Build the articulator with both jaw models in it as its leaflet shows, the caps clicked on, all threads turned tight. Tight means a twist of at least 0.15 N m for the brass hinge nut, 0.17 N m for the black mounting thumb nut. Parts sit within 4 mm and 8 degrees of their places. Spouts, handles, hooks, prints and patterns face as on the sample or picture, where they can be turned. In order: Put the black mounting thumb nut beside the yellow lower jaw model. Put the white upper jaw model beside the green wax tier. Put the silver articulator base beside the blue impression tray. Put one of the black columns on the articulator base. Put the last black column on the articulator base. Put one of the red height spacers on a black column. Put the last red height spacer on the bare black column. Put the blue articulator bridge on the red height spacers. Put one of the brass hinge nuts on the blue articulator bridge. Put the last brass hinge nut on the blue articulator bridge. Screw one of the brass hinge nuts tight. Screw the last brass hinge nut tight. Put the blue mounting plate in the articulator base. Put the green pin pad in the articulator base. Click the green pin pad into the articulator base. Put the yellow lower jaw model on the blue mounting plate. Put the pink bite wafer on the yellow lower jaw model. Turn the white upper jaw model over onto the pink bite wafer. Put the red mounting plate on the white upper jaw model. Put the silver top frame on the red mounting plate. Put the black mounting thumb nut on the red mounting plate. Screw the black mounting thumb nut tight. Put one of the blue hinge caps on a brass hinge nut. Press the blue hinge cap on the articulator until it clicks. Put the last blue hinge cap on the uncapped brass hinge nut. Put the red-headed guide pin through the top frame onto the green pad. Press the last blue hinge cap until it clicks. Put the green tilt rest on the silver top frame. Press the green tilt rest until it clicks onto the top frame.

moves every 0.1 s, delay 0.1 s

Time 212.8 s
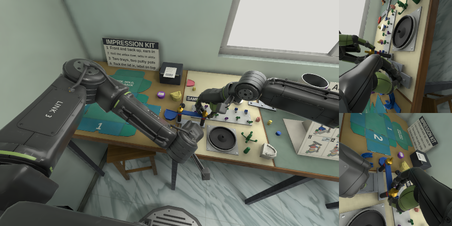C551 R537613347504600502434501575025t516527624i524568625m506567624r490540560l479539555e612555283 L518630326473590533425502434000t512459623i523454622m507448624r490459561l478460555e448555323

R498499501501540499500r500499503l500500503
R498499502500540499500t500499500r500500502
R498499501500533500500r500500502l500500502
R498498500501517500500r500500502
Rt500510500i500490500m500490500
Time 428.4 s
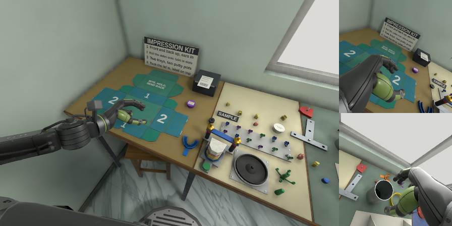C551 R672561312500600501561500580070t515504624i524589626m506590625r490540566l478539559e636546227 L475603336582554520524500403052t515487624i524420625m507419626r490460566l479461560e375566267

L498499499500500499500 B523505561
B520503552
B515503540
L500499497 B510502527
B505501512
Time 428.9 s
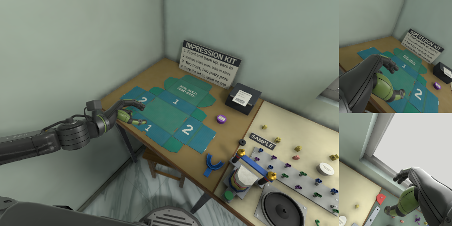C551 R672561311500600500561500580070t515504624i524589626m506590625r490540566l478539559e636546226 L475603336582553520524499403052t515487624i524420625m507419626r490460566l479461560e375566266

hold
hold
hold
hold
hold
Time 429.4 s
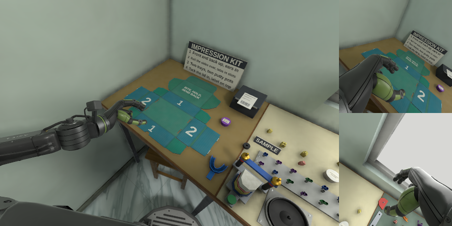C550 R672561312500600501561499579070t515504624i524589626m506590625r490540566l478539559e636546228 L475603336582553520524500403052t515487624i524420625m507419626r490460566l479461560e375567268

hold
hold
hold
R501504498500501500500
R505512498500502500500
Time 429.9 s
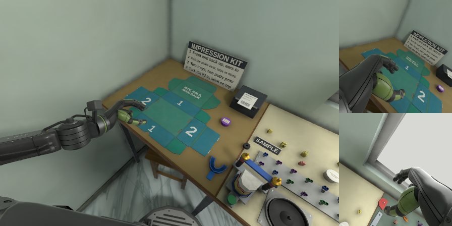C551 R672561312500600501561500580070t515504624i524589626m506590625r490540566l478539559e636546227 L475603336582553520524500403052t515487624i524420625m507419626r490460566l479461560e375567267

R510523497500503500500
R514532496500504500500
R517538495500505500500
R518540495500505500500
R516539495500505500500
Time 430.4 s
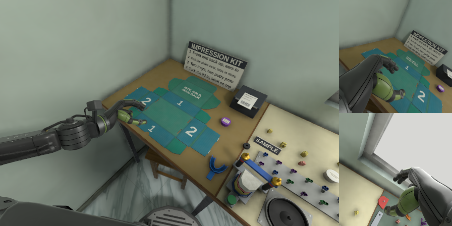C551 R679576310500600500566500575070t515504624i524589626m506590625r490540566l478539559e636547224 L475603336582553520524500403052t515487624i524420625m507419626r490460566l479461560e375567267

R515535495500505499500
R511525496
R506515498501502500500
R502506499
hold
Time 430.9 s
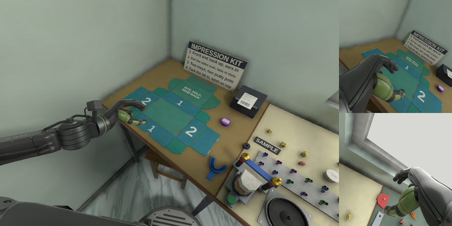C551 R686593309500600501571500571070t515504624i524589626m506590625r490540566l478539559e636549223 L475603336582553520524500403052t515487624i524420625m507419626r490460566l479461560e375567267

hold
R501504498500501499500
R505511497500502499500
R510522495500503500500
R513532494500504500500
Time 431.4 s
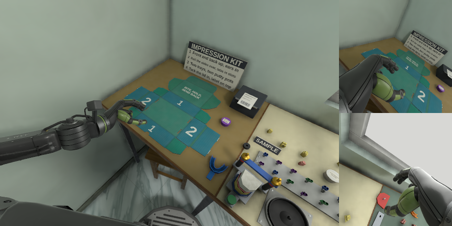C551 R689597308501600501572499569070t515504624i524589626m506590625r490540566l478539559e636550223 L475603336582553520524500403052t515487624i524420625m507419626r490460566l479461560e375567267

R515537493500506500500
R515538494500506500500
R512534495500504499500
R507527496500503499500
R503517497
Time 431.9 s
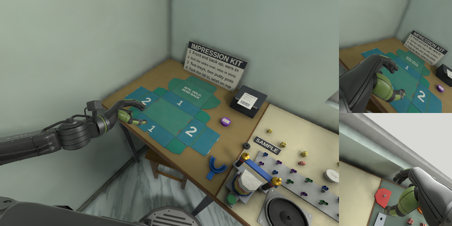C551 R696615305500600500578500563070t515504624i524589626m506590625r490540566l478539559e636553227 L475603336582553520524500403052t515487624i524420625m507419626r490460566l479461560e375567267

R500509499
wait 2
R499498499
hold
R499499499
R499503499
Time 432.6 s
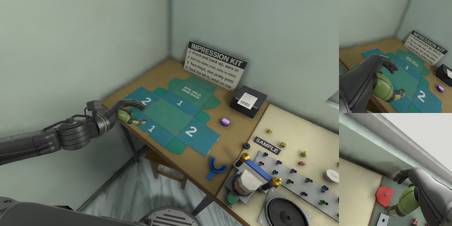C551 R697621305501600500579499562070t515504624i524589626m506590625r490540566l478539559e636555228 L475603336582553520524500403052t515487624i524420625m507419626r490460566l479461560e375567267

R498508499
R498514499
R499518500
R499518500
R499514499
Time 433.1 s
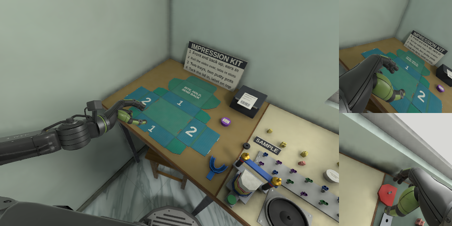C551 R697628305501600500579499562070t515504624i524589626m506590625r490540566l478539559e635558230 L475603336582553520524500403052t515487624i524420625m507419626r490460566l479461560e375567267

R499508499500500500500
R498503500
R498500500
hold
hold
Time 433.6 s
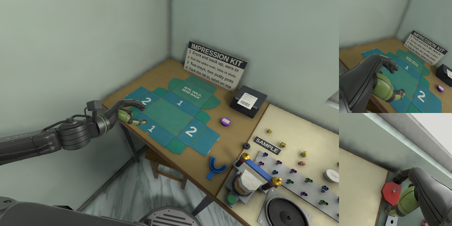C551 R697632305501600500579499562070t515504624i524589626m506590625r490540566l478539559e635559231 L475603336582553520524500403052t515487624i524420625m507419626r490460566l479461560e375567267

Rt500506500i500497500m500495500
hold
Ri500497500
Rt500505500i500497500m500495500
Ri500496500m500495500
Rt500504500m500495500
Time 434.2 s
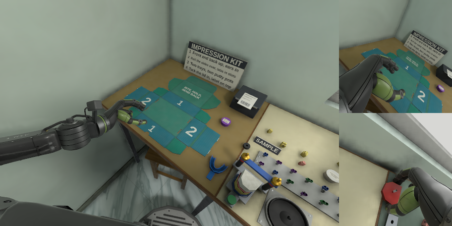C551 R697632305501600500579499562060t515511624i524585626m506585625r490540566l478539559e635559231 L475603336582553520524500403052t515487624i524420625m507419626r490460566l479461560e375567267

Rt500504500i500496500m500495500
Rt500499500i500495500m501500500
hold
Ri500495500m500501500
Ri499495500
Rt500501500i499500500m500499500
Rt500506500i499498500m500497500r500500499
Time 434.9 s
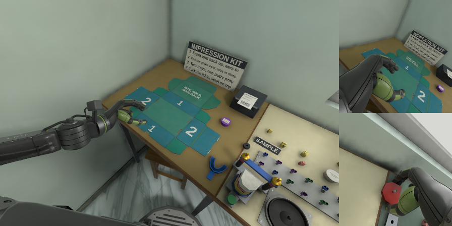C551 R697632305501600501579499562057t515510624i524580626m506584625r490540566l478539559e635559231 L475603336582553520524500403052t515487624i524420625m507419626r490460566l479461560e375567267

Rt501511499i500496499m500495499r500500497l501500498
Rt501513499i500495499m500495499
Ri500494499r500500497l501500497
Rt500512499i499492499m500494499r500500497
Rr500500497l500500498
Rr500500497l500500498
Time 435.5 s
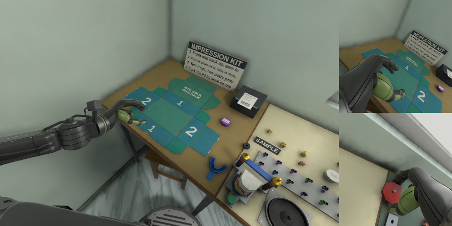C551 R697632305501600500579499562053t515512624i524580625m506582625r490540562l479539556e635559231 L475603336582553520524500403052t515487624i524420625m507419626r490460566l479461560e375567267

Rr500500497l500501498
Lt500503501i499496501m499505498
Rr500501497l500501498 Lt500510501i497488501m498521488
Lt500519500i495482500m499534468
Lt500521498i494481498m500530460
Ri500493500r499501499l500501498 Lt500516497i494486497m501516466
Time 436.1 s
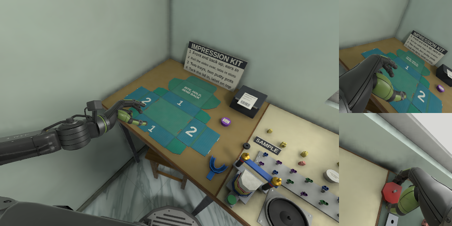C551 R697632305501600500579499562053t515512624i524579625m506582625r490541557l479541553e635559231 L475603336582553520524500403057t515496626i521408626m505441613r490460566l479461560e375567267

Lt500508498m501505482
Lm501502493
Rr500502499 Lm501500495
Lm500499496
hold
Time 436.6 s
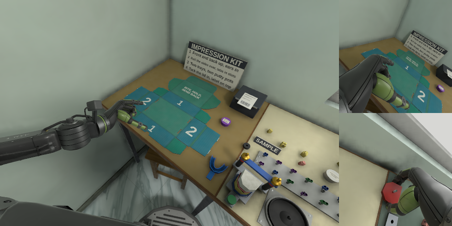C551 R697632305501600500579499562053t515512624i524579626m507582625r490542556l478542551e635559231 L475603336582553520524500403071t515512623i515395624m506457578r490460566l479461560e375567267

R499496499 L496499500
R499491499 L490499501
R499482500 L482500502
R497473500500499500500 L474500504t500497501i500502501
R489471500500496500500 L474499504t500483502i500518502
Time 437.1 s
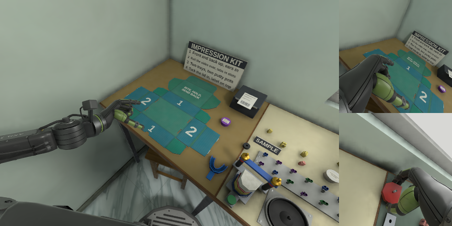C551 R696629305501600500579499562053t515512624i524579626m507582625r490543556l478542551e635558230 L471603337582553520524500403072t515512623i515394623m506456575r490460566l479461560e373562265

R477475500500493500500 L480499502
R464481502500489500500 L488499501t500487500
R453487503500485501500 Lt500492499i500502499
R447491504500483501500 Lt500497500i500503500
R445491504500482501500 Lt500496500i500504500m500500499r500500499
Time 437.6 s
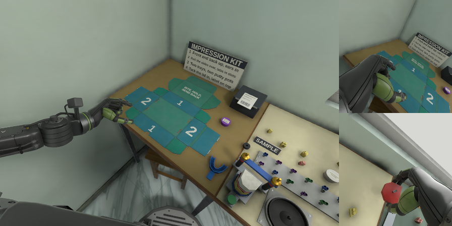C551 R682618306500600500567500574053t515512624i524579626m507582625r490543556l478542551e636550220 L462603338582553520524500403045t515495624i515412625m506456575r490460566l479461560e371553262

R444491504500482501500 Lt500492500i500509500m500500497r500500498l500499498
R445491504500482501500 Lt500497500i500502500m500500499r501500500l501500500
R445491504500482500500e499496491 Lt500501500i500498500m500500501r500500501
R446491504500482500500e499498492 Lr500500501l500500501
R446491504500482501500e499499496
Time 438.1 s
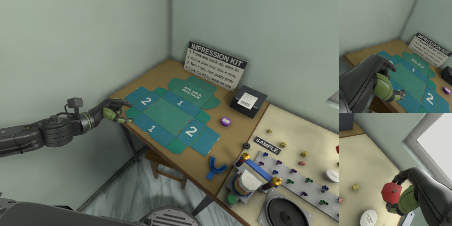C551 R652613308501600500539500592053t515512624i524579626m507582625r490543556l478542551e635544213 L463603338582553520524500403037t515489625i515417625m506456573r490460566l479461559e371553262

R446491503500483501500e500500499
R446492503500483501500
R446491504500482501500t502512499
R446491504500482501500
R446491504500483501500
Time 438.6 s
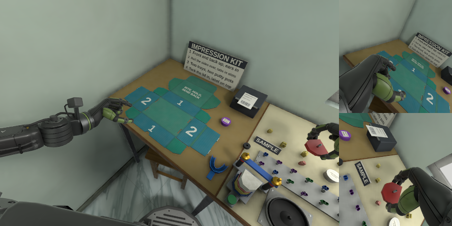C551 R623609310500600500506500600053t515512624i524579626m507582625r490543556l478542551e635545213 L463603338582553520524500403041t515491625i515415625m506456575r490460566l478461560e371553262

R447491504500483500500
R447491504500482500500
R447491504500482501500
R446492503500483501500
R447492503500483500500
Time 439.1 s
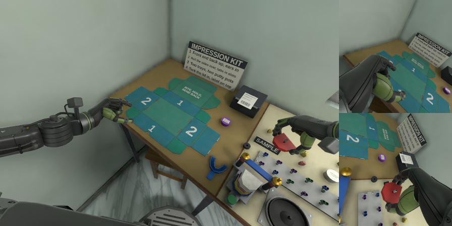C551 R593604312500600500473500596053t516512624i524579626m507582625r490543556l478542551e636550222 L463603338582553520524500403041t515491625i515415625m506456575r490460566l478461560e371553262

R447491504500482500500e498513538
R447491504500482501500e494512543
R446491504500483501500e492513545
R447492503500483500500e488512548
R447491503500483500500e483513550
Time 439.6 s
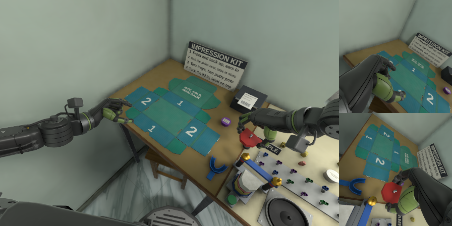C551 R561600314500600500440500580053t516512624i524579626m507582625r490543556l478542551e632559249 L463603338582553520524500403041t515491625i515415625m506456575r490460566l478461560e372553262

R447491503500483501500e480511549
R448492503500483501500e475508549
R456497502500485500500e477505541
R468503501501489500500e481506528
R481506500501494501500
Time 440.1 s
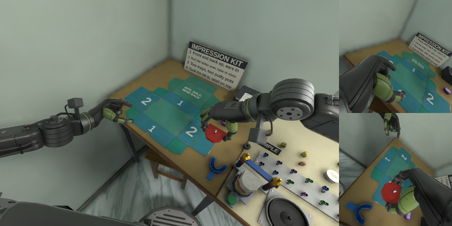C551 R534598315500600499419501559053t516512624i524579626m507582625r490543556l478542551e621564271 L463603338582553520524499403041t515491625i515415625m506456575r490460566l478461560e372553262

R493508499500498501500
R500506499
hold
Rt500512499m499495500 L500499499
hold
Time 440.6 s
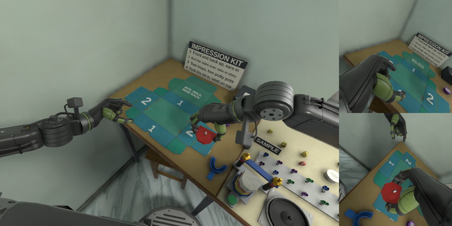C551 R531600316500600499417500556053t516512624i524579626m507582625r490543556l478542551e619565273 L463603338582553520524500403041t515491625i515415625m506456575r490460566l478461560e372553262

hold
hold
hold
R502500498 L502499498
R503500498
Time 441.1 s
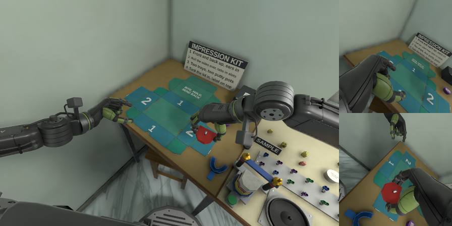C551 R531601316500600499417500556053t515512624i524579626m506582625r490543556l478542551e620565272 L463603338582553520524500403041t515491625i515415625m506456575r490460566l478461560e372553262

R502499499
hold
hold
hold
L501499499 B496497492
B488490476
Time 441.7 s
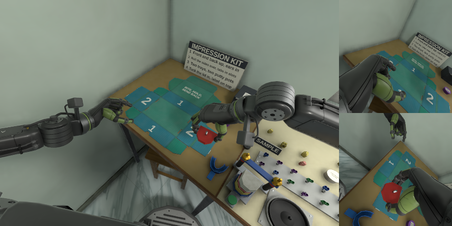C551 R532601316500600499417500556053t515512624i524579626m506582625r490543556l478542551e620565271 L463603338582553520524499403041t515491625i515415625m506456575r490460566l478461560e372553261

B479483459
B472479446
B469476441
B470477443
B475481451
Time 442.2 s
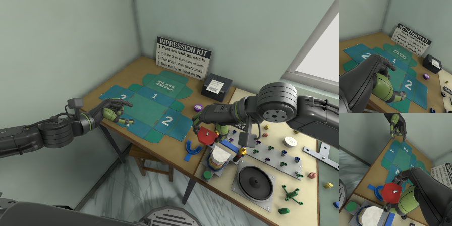C551 R532600315499600500417500556053t515512624i524579626m506582625r490543556l478542551e618565276 L463602337582553520524500403041t515491625i515415625m506456575r490460566l478461560e369553261

B483487466
B492494485
hold
hold
hold
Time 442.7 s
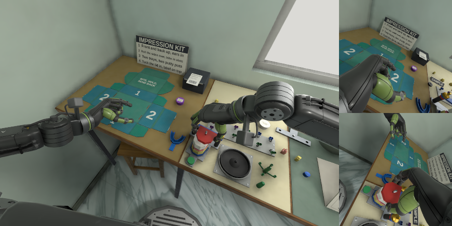C551 R531601316500600499417500556053t515512624i524579626m506582625r490543556l478542551e620565272 L463603338582553520524500403041t515491625i515415625m506456575r490460566l478461560e372553262

hold
hold
hold
hold
hold
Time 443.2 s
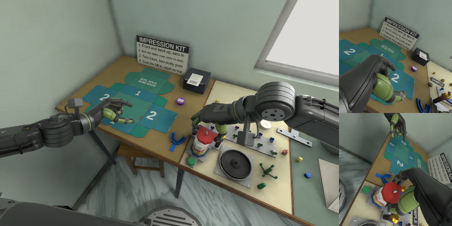C551 R531601316500600499417500556053t515512624i524579626m506582625r490543556l478542551e620565272 L463603338582553520524500403041t515491625i515415625m506456575r490460566l478461560e372553262

R499503501
R499507502
R499512502501500500500
R499514502
R500512501
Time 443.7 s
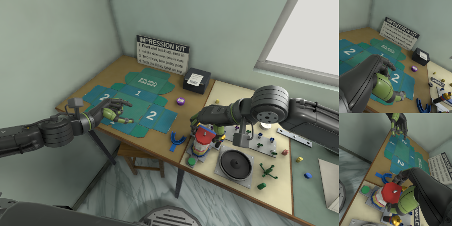C551 R531605317500600500417500556053t515512624i524579626m506582625r490543556l478542551e619567272 L463603338582553520524500403041t515491625i515415625m506456575r490460566l478461560e372553262

R500508499
hold
R501500499t499512499m500494499
R501499499
hold
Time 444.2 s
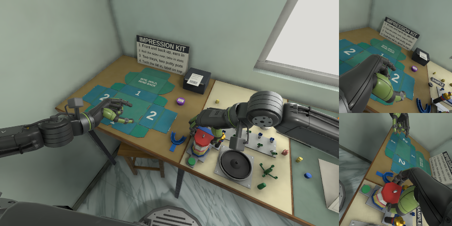C551 R531608317500600500417500556053t514512624i524579626m506582625r490543556l478542551e619569272 L463603338582553520524500403041t515491625i515415625m506456575r490460566l478461560e372553262

hold
R500500498501499500500
R500502498501498500500
R500503498t502512499i499494499
R501503498
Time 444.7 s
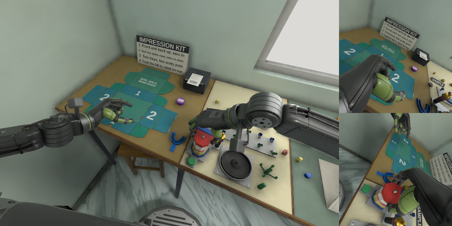C551 R530609317500600501416500554053t514512624i524579626m506582625r490543556l478542551e619569272 L463603338582553520524500403041t515491625i515415625m506456575r490460566l478461560e372553262

R501503499
R501503499
R500503499
R500503499
hold
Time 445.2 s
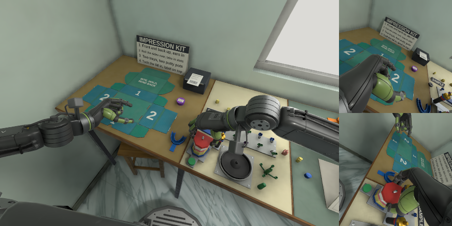C551 R530611317500600501416500554053t514512624i524579625m506582625r490543556l478542551e619571271 L463603338582553520524500403041t515491625i515415625m506456575r490460566l478461560e372553262

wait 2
Rt500506500i500497500m500497500
Rt501500500i500499500m500499500
Rt500498500i500502500m500502500
Rt500496500i500504500m500504500
Rt500496500i500505500m500505500
Rt500497500i500505500m500503500
Rt500499500r500500503l500499501
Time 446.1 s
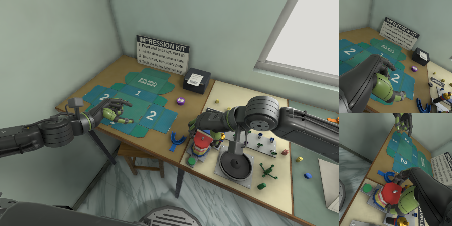C551 R530611317500600501416500554061t515508624i524583626m506585626r490543556l478542551e619571271 L463603338582553520524500403041t515491625i515415625m506456575r490460566l478461560e372553262

Rr500499504l500498505
R501497499r500497507l500499504
R501492499r500498504l501499506
R502485499500501500500
R504479500500502500500r500500502l501499504
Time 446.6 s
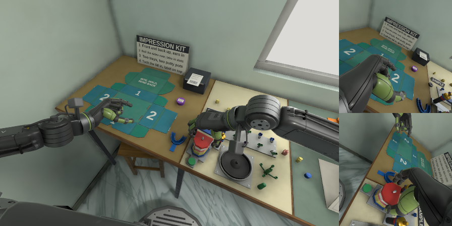C551 R531609317500600501416500554064t514507624i524586626m506586626r490541562l478540556e619569271 L463603338582553520524500403041t515491625i515415625m506456575r490460566l478461560e372553262

R508479501500506500500l500500502
R514486503500511500500r500500502
R519493504500515500500r500500502l500500501
R523497505500517500500
R523499505500518500500
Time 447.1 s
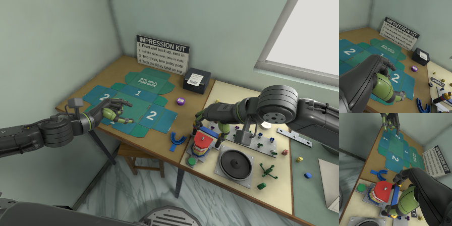C551 R536602319500600501426500567064t514507624i524586626m506586626r490541565l478539559e622566269 L463603338582553520524500403041t515491625i515415625m506456575r490460566l478461560e372553262

R523499505500518500500r500499501
R523499506500518500500
R524499506500519499500
R524499506500519499500
R523499506500518500500
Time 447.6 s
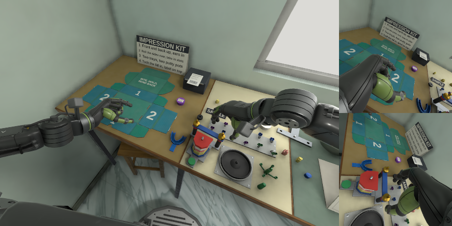C551 R549602322500600500453500588064t514507624i524586626m506586626r490540566l479539560e626565263 L463603338582553520524500403041t515491625i515415625m506456575r490460566l478461560e372553262

R523499505500518500500
R523499505500519500500e504496494
R523499505500519499500e503496496
R523499506501518499500e503497496
R523499505501518500500
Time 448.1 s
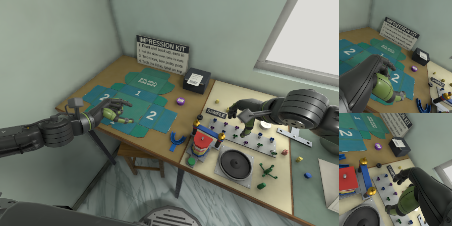C551 R563602327500600500491500600064t514507624i524586626m506586626r490540566l479539560e628564259 L463603338582553520524500403041t515491625i515415625m506456575r490460566l478461560e372554262

R524499504500518500500
R524499504500518500500
R523499504500518499500
R523499504500519499500
R523499505500519500500
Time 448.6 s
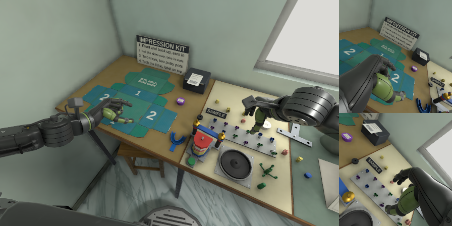C551 R574602329500600500522500598064t514507624i524586626m506586626r490540566l479539560e629563257 L463603338582553520524500403041t515491625i515415625m506456575r490460566l478461560e372553262

R523499504500518500500
R523499504500518500500
R523499504500518500500
R524499504500518499500
R524500504500518499500
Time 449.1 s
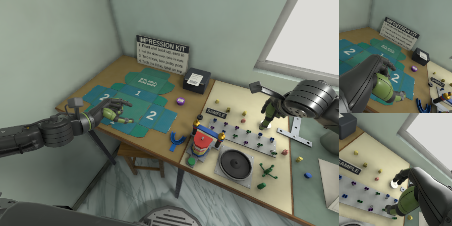C551 R587602333500600500554500584064t514507624i524586626m506586626r490540566l479539560e628564258 L463603338582553520524500403041t515491625i515415625m506456575r490460566l478461560e372553262

R523500504500519500500
R522502503500519500500
R522505503500518500500
R522508503500518500500e497499506
R521510502500518499500e497500506
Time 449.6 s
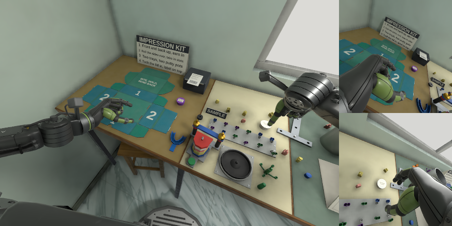C551 R600603335500600500580500560064t514507624i524586626m506586626r490540566l479539560e627565260 L463603338582553520524500403041t515491625i515415625m506456575r490460566l478461560e372553262

R521510502500518499500
R521510502500519500500
R521510502500519500500
R521510502500518500500
R521510503500518499500
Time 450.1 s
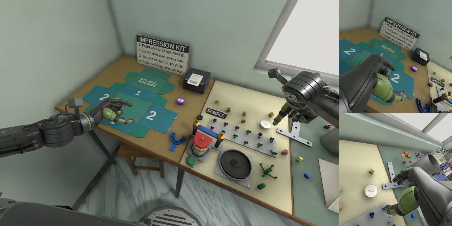C551 R611609337500600500596500528064t514507624i524586626m506586626r490540566l479539560e625567263 L463603338582553520524500403041t515491625i515415625m506456575r490460566l478461560e372553262

R521510503500518499500
R520510502500518500500
R521510502500519500500
R521510502500518499500
R521510502500518499500
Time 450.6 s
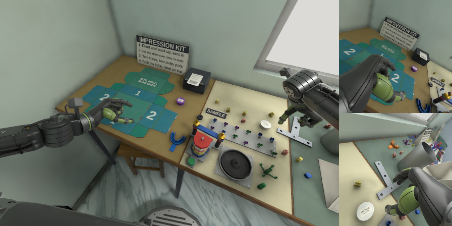C551 R624616339500600499599500489064t514507624i524586626m506586626r490540566l479539560e620570269 L463603338582553520524500403041t515491625i515415625m506456575r490460566l478461560e372553262

R521510502501518500500
R521510503501519500500
R521509503500518499500
R519509503500517499500
R516507501500514500500
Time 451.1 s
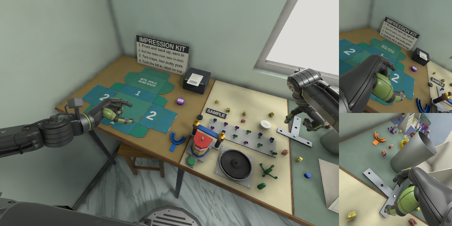C551 R635621341500600499591499459064t514507624i524586626m506586626r490540566l479539560e615571275 L463603338582553520524500403041t515491625i515415625m506456575r490460566l478461560e371553262

R512504500500510500500
R507502500501506499500
hold
hold
hold
